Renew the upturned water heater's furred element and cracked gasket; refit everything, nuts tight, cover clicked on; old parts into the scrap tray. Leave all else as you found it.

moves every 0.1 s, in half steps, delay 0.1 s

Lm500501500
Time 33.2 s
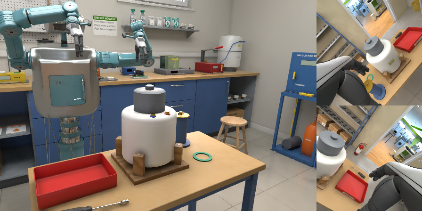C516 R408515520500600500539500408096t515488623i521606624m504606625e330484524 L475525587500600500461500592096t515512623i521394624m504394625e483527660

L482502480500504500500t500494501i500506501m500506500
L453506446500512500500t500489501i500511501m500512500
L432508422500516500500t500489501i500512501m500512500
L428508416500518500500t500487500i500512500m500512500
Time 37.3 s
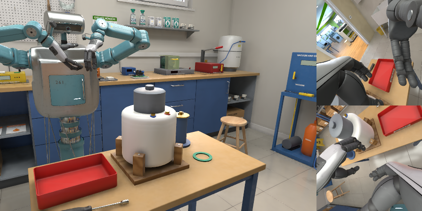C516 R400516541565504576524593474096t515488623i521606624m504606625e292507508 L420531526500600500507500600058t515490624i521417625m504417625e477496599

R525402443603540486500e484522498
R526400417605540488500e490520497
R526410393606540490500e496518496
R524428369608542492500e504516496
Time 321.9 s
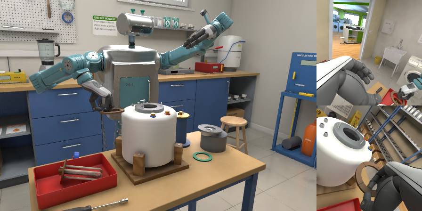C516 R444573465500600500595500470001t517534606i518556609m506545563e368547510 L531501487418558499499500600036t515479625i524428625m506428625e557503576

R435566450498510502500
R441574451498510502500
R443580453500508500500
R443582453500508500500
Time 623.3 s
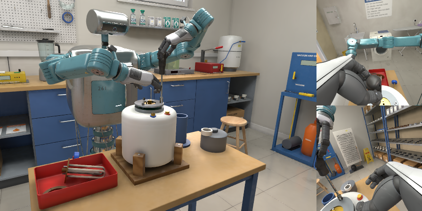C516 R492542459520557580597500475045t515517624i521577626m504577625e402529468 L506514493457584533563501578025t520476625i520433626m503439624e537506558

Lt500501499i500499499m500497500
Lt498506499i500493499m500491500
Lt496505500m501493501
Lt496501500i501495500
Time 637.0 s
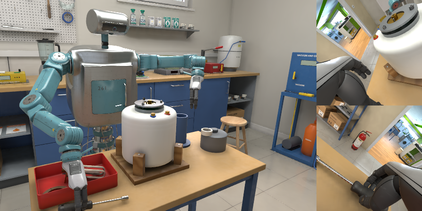C516 R440629405499600500540500408022t516530624i522565626m504570625e376568474 L548574519500600499512501599078t515499625i521407626m504406625e553526614

R500530498t503515496i498489497m500496499 L566584542500472498500
R502514502t500501500i500499500m500499500 L566584542500472498500
R500506502t500499500i500501500m500501500 L562584538500472500500
Rt500499500i501502500m500502500 L553586531500476500500
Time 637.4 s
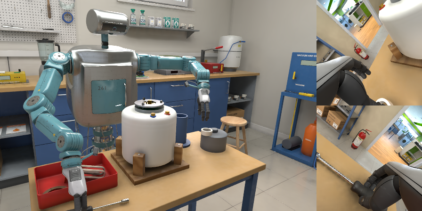C516 R441633405500600500539500408024t516529624i522566626m504570625e379569476 L562591528500600500491500600078t515499625i521407626m504406625e552530622

Rt500499500i500502500m500502500 L538570522500484500500
Rt500498500i500502500m500503500 L517536512
Rt500490500i500509500m500509500 L504508502500498498500
Rt500488500i499509499m500509500
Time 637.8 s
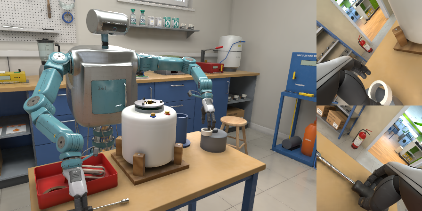C516 R441634405500600500539500408029t515526624i522569626m504573625e379570476 L568603532500600500482500598078t515499625i521407626m504406625e551533623

Rt500492500i499507499m500505500
Ri499502500m500499500
Rm500497500
Rm500497500
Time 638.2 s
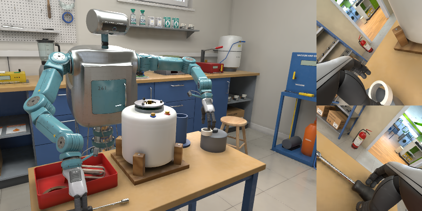C516 R441634405500600500539500408046t515517624i521577625m504579625e379570476 L568603532500600500482500598078t515499625i521407626m504406625e551533623

hold
hold
L502518502
L507536505e503498492
L507542505e505500485
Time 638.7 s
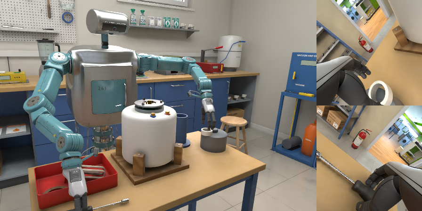C516 R441634405500600500539500408045t515517624i521577626m504577625e379570476 L569604532500600500482500598078t515499625i521407626m504406625e551533623

L504534502e503504490
L500522500e501508494
L500508500
hold
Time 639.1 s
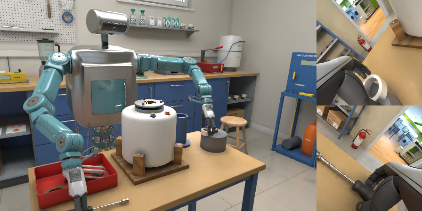C516 R441634405500600500539500408045t515517624i521577626m504577625e379570476 L569611532500600500482500598078t515499625i521407626m504406625e552534621

Lt500498500i500502500m500503500
Lt500496500i500504500m500505500
Lt500496500i500504500
Lt500496500i500504500m500505500
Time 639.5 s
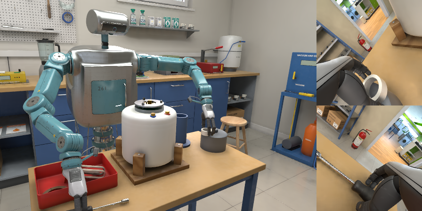C516 R441634405500600500539500408045t515517624i521577626m504577625e379570476 L569611532500600500482500598073t515497624i521409626m504410625e552534621

Lt500496500i500504500m500505500
Lt500496500i500504500m500505500
Lt500496500i500504500m500505500
Lt500496500i500505500m500505500
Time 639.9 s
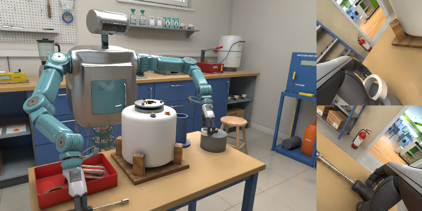C516 R441634405500600500539500408045t515517624i521577626m504577625e379570476 L569611532500600500482500598063t515493624i521414626m504415625e552534621

Lt500496500i500505500m500505500
Lt500496500i500505500m500505500
Lt500496500i500505500m500505500
Lt500501500i500501500m501500500
Lt500490499i500505499m500502499
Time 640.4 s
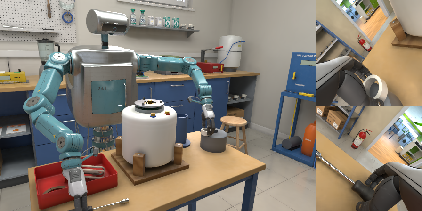C516 R441634405500600500539500408045t515517624i521577626m504577625e379570476 L569611532500600500482500598055t515491625i521420626m504421625e552534621

Lt501479498i500511499m500505499
L500498500t502471495i500516497m500509498
L500484500t502474495
L500466500t502473495i499519497m501512498
L500458500
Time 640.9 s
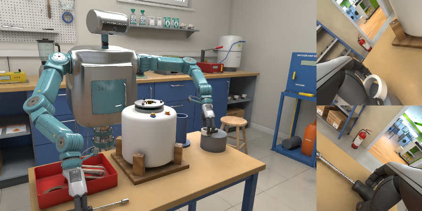C516 R441634405500600500539500408045t515517624i521577626m504577625e379570476 L569610532500600500482500598052t515487624i522420625m504420625e552534621

L500460500
L500476500i499518497
L500490498
hold
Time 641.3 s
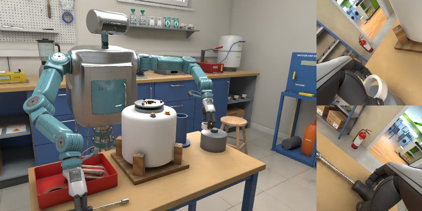C516 R441634405500600500539500408045t515517624i521577626m504577625e379570476 L569603533501600500482500598052t515488624i522421625m504421625e551532623

L500500500
hold
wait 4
L470474485500502500500
L439446470500504500500
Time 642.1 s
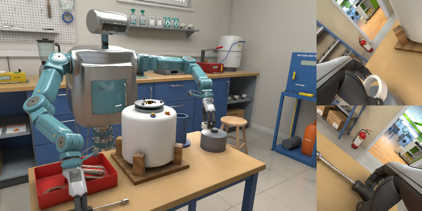C516 R441634405500600500539500408045t515517624i521577626m504577625e379570476 L569603532500600500482500598052t515488624i522421625m504421625e551532623

L424432461500506500500
R498492500 L426432461500506500500
R500454500 L426432461500504500500
R504412504502498498500 L426432461500504500500
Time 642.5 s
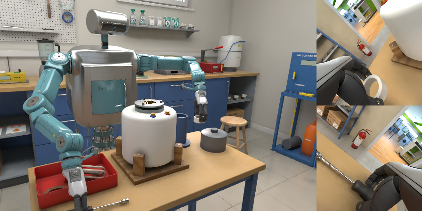C516 R440634405500600500539500408045t515517624i521577626m504577625e379570475 L555590526501600500485500599052t515488624i522421625m504421625e552531621

R520398522509490491500e472464481 L424434463500506500500e510476459
R538408543519480486500 L426434463500506500500
R547416554522476482500 L426434463500506500500
R551418555524474482500 L426434461500506500500
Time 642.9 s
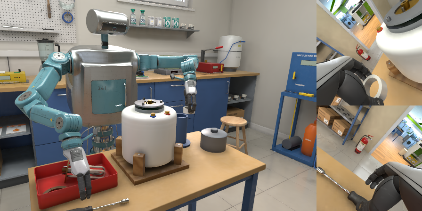C516 R445615409505600506546503411045t515517624i521577626m504577625e373564472 L539576518501600500489501599052t515488624i522421625m504421625e554526613

R551416555524474482500 L426434461500506500500
R551416555524474480500 L426436461500504498500
R551416555524474480500 L424442459500504500500e495462426
R551418555524474482500 L420450457500506500500e488460421
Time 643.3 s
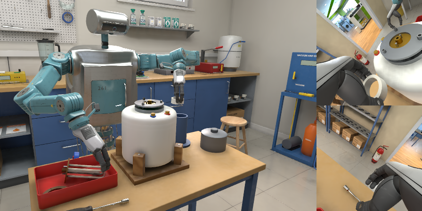C516 R456597422516596524562509422045t515517624i521577626m504577625e375560470 L524562510502600500492500600052t515488624i522421625m504421625e554520599

R551418555524474482500 L417466454500506500500e484464419
R551418555524474480500 L415478452500506500500e478470414
R551418555524476480500 L411490448498506500500e471476410
R551420553524476482500 L413500450e465482411
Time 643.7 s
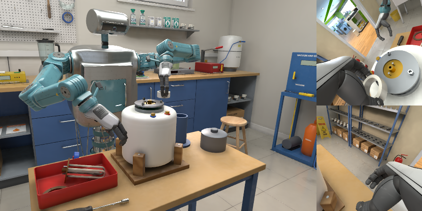C516 R468579434523587544578511438045t515517624i521577626m504577625e382555469 L506554501502600500496500600052t515488624i522421625m504421625e550513582

R553420553524474482500 L438518464500504500500
R553418555524474482500 L468530481
R554418557522474480500 L489524495
R554420557522476480500
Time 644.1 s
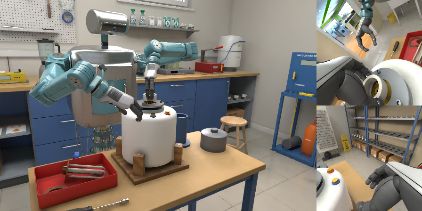C516 R479562446524574562589509455045t515517624i521577626m504577625e393549468 L492557493503600500499500600052t515488624i522421625m504421625e545511568

R554420557524476482500
R549426554523476484500
R531454533513484489500
R511482511
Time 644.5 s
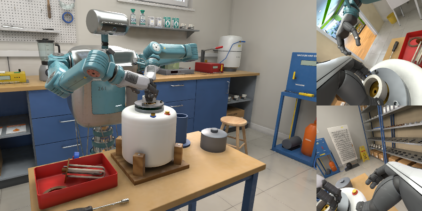C516 R490544458521559578596501473045t515517624i521577626m504577625e407541471 L492558493502600500499500600052t515488624i522421625m504421625e545512568

R500498500
hold
hold
hold
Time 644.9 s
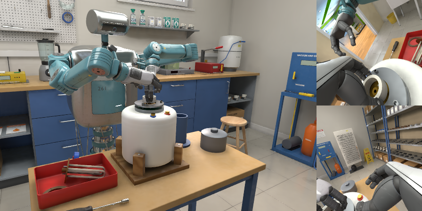C516 R492542460520558579597500475045t515517624i521577626m504577625e409540472 L492558493502600500499500600052t515488624i522421625m504421625e545512568

hold
R500500498 L500498498
hold
R500500498
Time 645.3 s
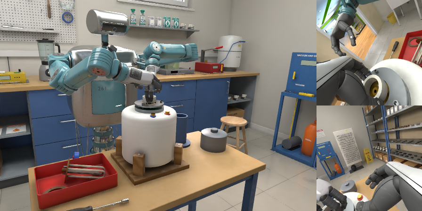C516 R492542460520558579597500475045t515517624i521577626m504577625e409540472 L492558493502600500499500600052t515488624i522421625m504421625e545512568

hold
hold
L500502500
L500504500500500502500
L500508502
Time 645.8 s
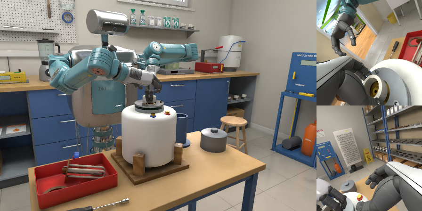C516 R492542459520558579597500475045t515517624i521577626m504577625e409539472 L492558493502600500499500600052t515488624i522421625m504421625e545512568

L500508502
L500508502
L500510500
L500510500
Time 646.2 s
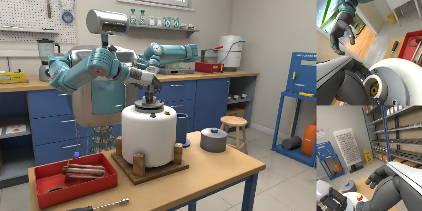C516 R492542459520558579597500475045t515517624i521577626m504577625e409539472 L492560494501600500499500600052t515488624i522421625m504421625e545513568

L500508500
L500504500
hold
hold
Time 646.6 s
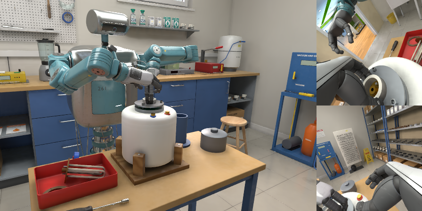C516 R492542459520558579597500475045t515517624i521577626m504577625e409539472 L492561494501600500499500600052t515488624i522421625m504421625e546514568

R474520504502508500500t500494500i500506499m500506500 Lt501486499i499509499m500506499
R449542511504514498500t500489500i500511499m500511500e414588484 Lt500499500i500501500m500501500
R431554513504518498500t500486500i500514500m500514500e395600492 Lt500501500i500499500m500499500
R423560517504522498500e388596505 Lt500501500i500498500m500498500
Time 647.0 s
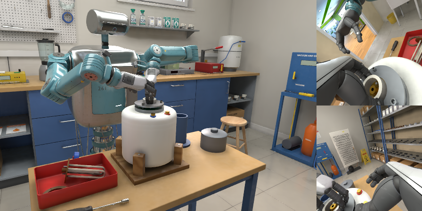C516 R485548461526556578595499469058t515510624i521584625m504584625e400549471 L492561493501600500499500600054t515490625i521420625m504421626e546514568

R418566522504524498500e379592518 Lt500501500i500497500m500497500
R414570522504524496500 Lt500502500i500497500m500497500
R414568522504524496500 L500488500t500507500i500492500m500492500
R414568524504522498500 L500454500t500508500i500491500m500490500
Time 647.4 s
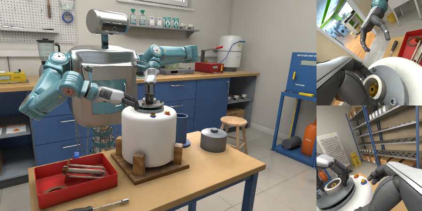C516 R468562465542554573588498452074t515503624i521591626m504591625e375568474 L492562494501600500499500600059t515492625i522417625m504418626e546514568

R414568524504522498500 L512428499499500508500t500506500
R412570522504524498500 L548440493499500532500t500502500
R414572522504524498500 L583462488499500554500
R416572524504524498500 L601474484500500566500
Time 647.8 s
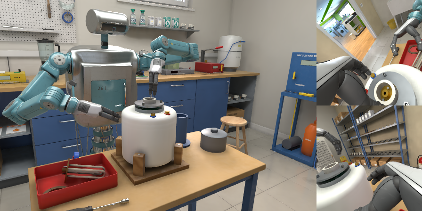C516 R450576470555551565577498436074t515503624i521591626m504591625e350577487 L498550492486599500499500600074t515498625i522409625m504409626e547512573

R416572524504524498500 L601474484498500566500
R414572522504522498500 L599474485496498567500
R414572522504522498500 L597476487496498567500
R414572524504524498500 L597478485498500566500
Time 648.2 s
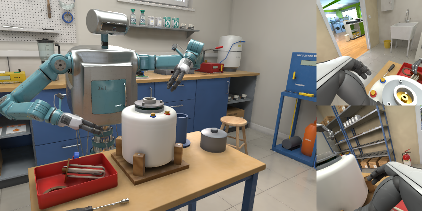C516 R433591475567549556565497424074t515503624i521591626m504591625e328577505 L517543489441581499499500600074t515498625i522409625m504408626e552524582

R414574524506524497500 L583482486497500557500e493528469
R414574522506524497500 L547490491497500532500
R414574524504524500500 L516496498499500510500
R414572526504524500500
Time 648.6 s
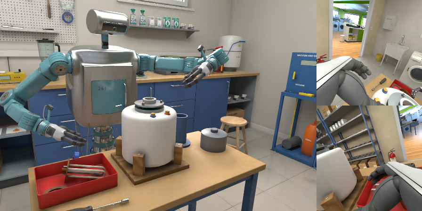C516 R415605479578546544550498413074t515503624i521591626m504591625e318577528 L530539486418558499499501600074t515498625i522409625m504408626e551531578

R418572524504524498500
R433574518504520498500
R453568515504514498500
R477540508502506500500
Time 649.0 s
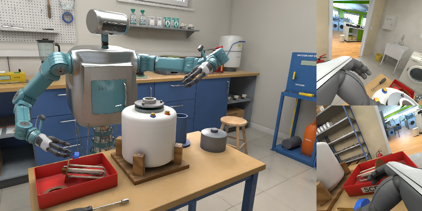C516 R400620484584543531535500406074t515503624i521591626m504591625e320579551 L530539487418558499499501600074t515498625i522409625m504408626e551531578

hold
hold
hold
hold
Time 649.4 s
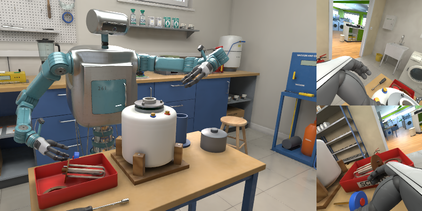C516 R398624484585543530534500406074t515503624i521591626m504591625e322581554 L530539486418558499499500600074t515498625i522409625m504408626e551531578

R512516503
R527532507
R531532511
R527524511
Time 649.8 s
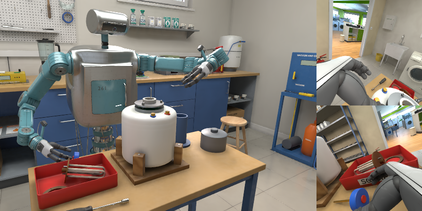C516 R402628485585543531534500406074t515503624i521591626m504591625e324583554 L530539486418558499499500600074t515498625i522409625m504408626e551531578

R525520512
R525518510500498500500
R516510504
hold
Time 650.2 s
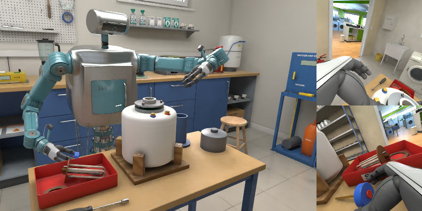C516 R407632487585543531535500406074t515503624i521591626m504591625e328586554 L530539486418558499499500600074t515498625i522409625m504408626e551530578

hold
Rt500504500i500498500m500497500
Rt500506500i500496500m500495500
Rt500506500m500495500
Rt500505500i500496500m500495500
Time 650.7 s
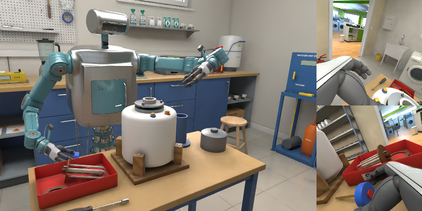C516 R407632487585543531535500406069t515505624i521590626m504589625e328586554 L530539486418558499499500600074t515498625i522409625m504408626e551531578

Rt500505500i500496500m500495500
Rt500505500i500496500m500495500
Rt500505500i500496500m500495500
Rt500504500i500496500m500495500
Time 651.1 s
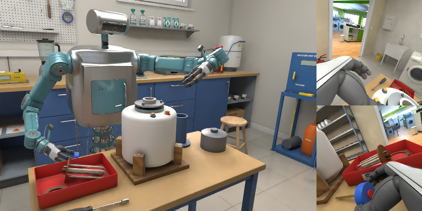C516 R407632487585543531535500406058t516511624i521585626m504583625e328586554 L530539486418558499499500600074t515498625i522409625m504408626e551531578

Rt500504500i500495500m500495500
Rt499504500i500495500m500495500
Ri500495500m500495500
Rt500499500i500495500m500501500
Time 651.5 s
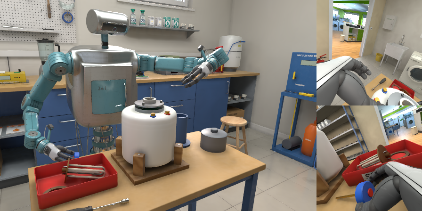C516 R407632487585543531535500406049t515515624i521580626m504578625e328586554 L530539486418558499499500600074t515498625i522409625m504408626e551531578

Rt500503500i500498500m500499500
Rt501512499i500494499m500497499
Rt501520497i500490498m500494499
Rt501521496i499488497m500493498
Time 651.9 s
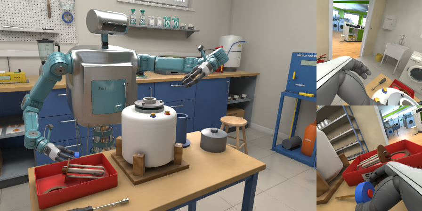C516 R407632487585543531535500406047t515515625i521577626m504577625e328586554 L530539486418558499499500600074t515498625i522409625m504408626e551531578

R500498500t501521496i499487498m500492498
R500486500
R500472500i500486498
R500466500t502520496
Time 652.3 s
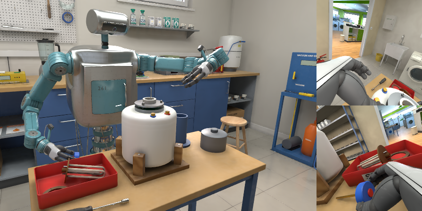C516 R407631487585543531535500406045t515517624i521577625m504577625e327586554 L530539486418558499499500600074t515498625i522409625m504408626e551531578

R500466500
R500478500
hold
hold
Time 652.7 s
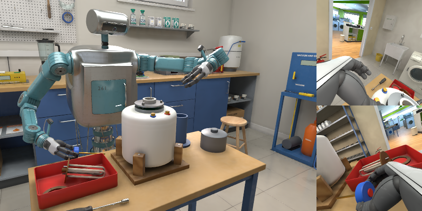C516 R407624487584543531535500406045t515517624i522577625m504577625e324583554 L530539486418558499499500600074t515498625i522409625m504408626e551530578

hold
R524456494491484509500
R547414489484470520500
R557394489480462524500
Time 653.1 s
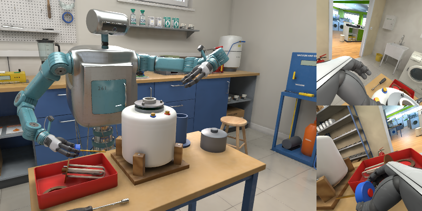C516 R410619486580548535542498409045t515517624i522577625m504577625e322581550 L530539487418558499499501600074t515498625i522409625m504408626e551531578

R557394491480462522500
R559392490480462522500
R559394490480462522500
R553404489482466520500
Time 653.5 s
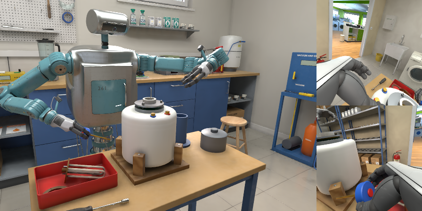C516 R422597485558567547566495425045t515517624i522577625m504577625e315571521 L530539487419558499499500600074t515498625i522409625m504408626e551530578

R547412489484470518500e558490394
R545412492481470516500e586522411
R549410491479468514500e612534415
R554406493477466512500e628518411
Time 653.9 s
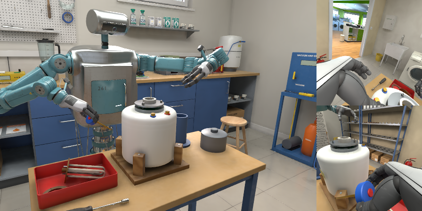C516 R431579483536580548582497443045t515517624i522577625m504576625e327568497 L530539486419558499499500600074t515498625i522409625m504408626e551531578

R556400495473464509500e632484407
R556394495471462509500e624448408
R556394493469462507500e617422419
R558394494468462505500
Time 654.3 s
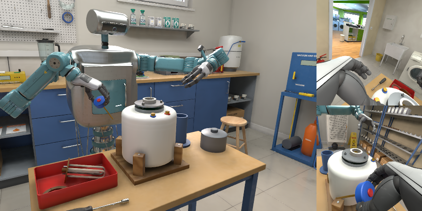C516 R442559481517591539594496467045t515517624i522577625m504576625e353566477 L530539486419558499499500600074t515498625i522409625m504408626e551531578

R558396496470462505500
R558400500470462505500
R563410508468464501500
R570422517468464499500e586408494
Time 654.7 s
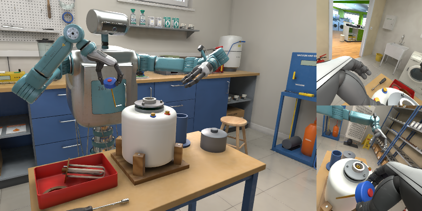C516 R454538479504598521600497496045t515517624i522577625m504576625e377547466 L530539486418558499499500600074t515498625i522409625m504408626e551530578

R579438527470462497500e579414505
R584450536469462493500e580430514
R591464546469462491500
R595472551471462489500e577446529
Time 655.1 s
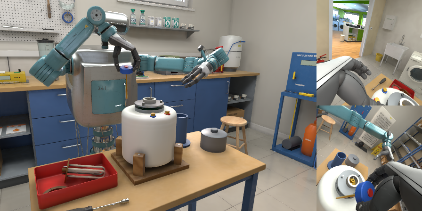C516 R471526484503600499597497524045t515517624i522577625m504576625e395530466 L530539486418558499499500600074t515498625i522409625m504408626e551530578

R597478553471462489500e570446534
R585486548475468488500e559460533
R555510533483478492500
R527528513491490495500
